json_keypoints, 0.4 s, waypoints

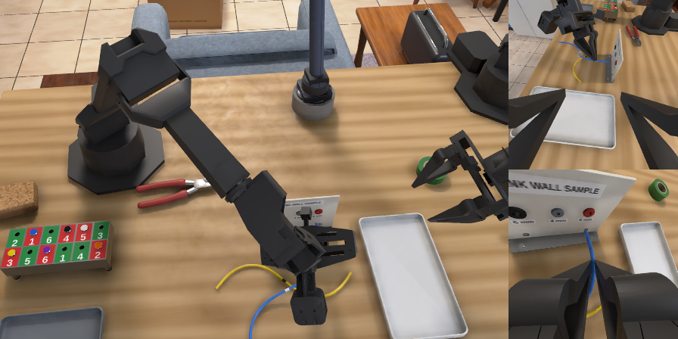R 403 -117 62, -38 44 -81, 29 89 35, 3. L 410 55 156, -5 -75 -66, -100 5 1, 66. Camera 757 -315 764, -61 14 -78, 22 98 0
{"right": {"points": [448.4, -169.6, 160.3, 399.6, -127.4, 58.5, 406.3, -106.6, 66.5]}, "left": {"points": [415.2, 144.6, 236.0, 366.8, 57.1, 157.0, 452.7, 52.8, 155.9]}}

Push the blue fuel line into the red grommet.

{"right": {"points": [445.9, -168.7, 161.6, 397.6, -125.0, 60.4, 403.4, -107.2, 67.3]}, "left": {"points": [415.5, 144.2, 236.3, 366.8, 57.0, 157.1, 452.7, 52.5, 155.9]}}
